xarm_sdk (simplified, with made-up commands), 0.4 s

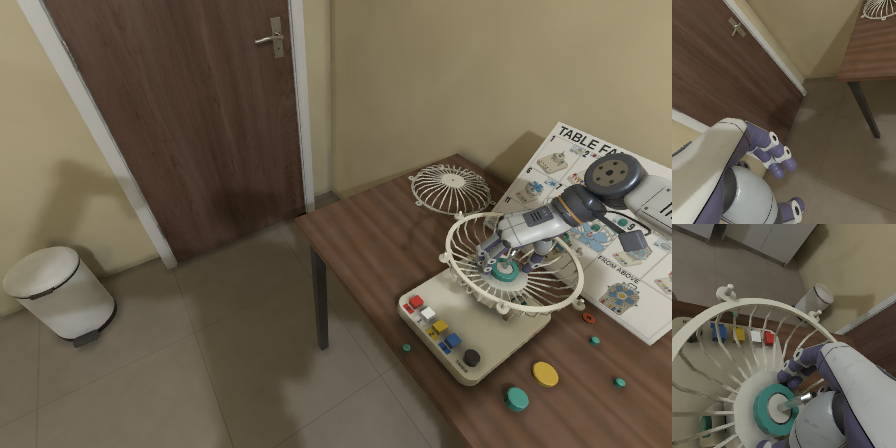R 586 -240 137, 1 0 -100, -12 99 0, 62, tips 15 8 124, 23 85 125, 7 85 125, -10 40 66, -21 39 59. L 280 450 426, 0 0 -100, -100 0 0, 26, tips 15 -26 124, 24 -67 126, 6 -67 125, -10 -40 66, -22 -39 59. Base. Head 10 44. Camera 131 14 638, 71 13 -69, 17 -98 0
right.set_servo_cartesian([586.2, -240.2, 137.1, -180.0, 0.4, -173.1])
right.set_gripper_position(548)
right.move_thumb(15.2, 8.3, 124.5)
right.move_index(23.5, 85.2, 125.4)
right.move_middle(6.6, 85.1, 125.4)
right.move_ring(-9.6, 40.1, 65.9)
right.move_little(-21.1, 39.0, 59.3)
left.set_servo_cartesian([279.8, 449.6, 425.8, -179.9, -0.3, -90.3])
left.set_gripper_position(234)
left.move_thumb(15.3, -25.9, 124.3)
left.move_index(24.1, -67.3, 125.9)
left.move_middle(6.4, -67.5, 125.5)
left.move_ring(-10.0, -40.2, 65.9)
left.move_little(-21.6, -39.3, 59.1)
base.move(0.0, 0.0, 0.0)
head.move(10.0, 43.8)

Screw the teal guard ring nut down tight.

right.set_servo_cartesian([586.6, -238.8, 136.5, -180.2, 0.2, -132.0])
right.set_gripper_position(464)
right.move_thumb(15.2, 13.3, 124.5)
right.move_index(23.5, 80.3, 125.4)
right.move_middle(6.6, 79.9, 125.4)
right.move_ring(-9.6, 40.2, 65.5)
right.move_little(-21.4, 39.4, 59.0)
left.set_servo_cartesian([280.0, 449.9, 425.6, -179.9, -0.3, -90.3])
left.set_gripper_position(239)
left.move_thumb(15.3, -26.0, 124.3)
left.move_middle(6.3, -67.9, 125.4)
left.move_ring(-10.0, -40.2, 65.8)
left.move_little(-21.4, -39.3, 59.2)
